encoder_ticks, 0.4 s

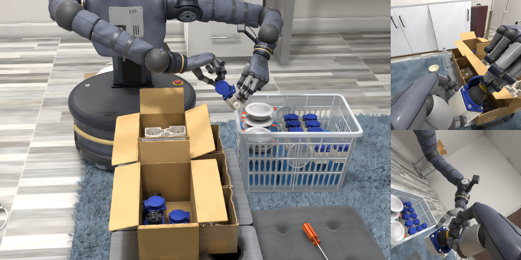R joints 104 -9 -118 67 28 37 56, 453 301 533, 2 65 -76, -47 68 57, 14, tips 16 31 124, 25 59 126, 8 62 125, -10 43 56, -22 42 51. L joints -36 75 41 116 95 -52 26, 455 374 485, 7 -53 -85, -100 -6 -5, 49, tips 13 -16 124, 23 -83 126, 6 -78 125, -10 -43 56, -22 -42 51. Torso joints 153. Camera 1984 111 1254, -86 7 -51, 7 100 1
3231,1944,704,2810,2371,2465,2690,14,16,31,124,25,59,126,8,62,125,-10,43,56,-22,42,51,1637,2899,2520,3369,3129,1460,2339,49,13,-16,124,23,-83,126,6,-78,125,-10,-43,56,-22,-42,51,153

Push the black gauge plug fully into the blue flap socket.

3193,1979,763,2859,2316,2369,2767,1,21,65,109,21,42,119,6,44,117,-10,43,56,-21,42,51,1637,2898,2520,3370,3132,1461,2337,35,22,-66,104,22,-52,118,5,-52,116,-10,-43,56,-22,-42,51,154
